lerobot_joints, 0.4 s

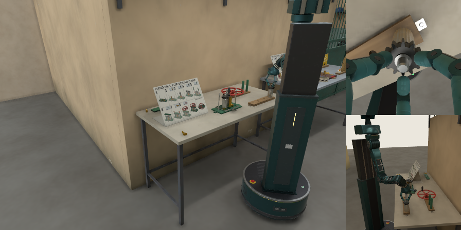R joints 3 9 100 40 -98 111, 444 48 139, -1 0 -100, -25 -97 0, 33, tips 0 -25 153, 21 12 152, -22 13 153. Torso joints 813. Base. Camera -1749 505 797, 89 19 -41, 19 -98 -3
{"j1.pos": 3.3, "j2.pos": 9.5, "j3.pos": 100.0, "j4.pos": 39.6, "j5.pos": -98.4, "j6.pos": 111.1, "grip.pos": 22, "thumb_x.pos": 0.0, "thumb_y.pos": -24.7, "thumb_z.pos": 152.8, "index_x.pos": 21.3, "index_y.pos": 12.3, "index_z.pos": 152.4, "middle_x.pos": -21.7, "middle_y.pos": 12.5, "middle_z.pos": 152.7, "t1.pos": 812.5, "forward.pos": 0.0, "left.pos": 0.0, "turn_left.pos": 0.0}

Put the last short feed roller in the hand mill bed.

{"j1.pos": 3.2, "j2.pos": 9.1, "j3.pos": 99.6, "j4.pos": 39.4, "j5.pos": -97.5, "j6.pos": 110.3, "grip.pos": 22, "thumb_x.pos": 0.0, "thumb_y.pos": -25.6, "thumb_z.pos": 152.7, "index_x.pos": 21.2, "index_y.pos": 12.6, "index_z.pos": 152.3, "middle_x.pos": -21.5, "middle_y.pos": 12.8, "middle_z.pos": 152.6, "t1.pos": 812.6, "forward.pos": 0.1, "left.pos": 0.0, "turn_left.pos": 0.0}
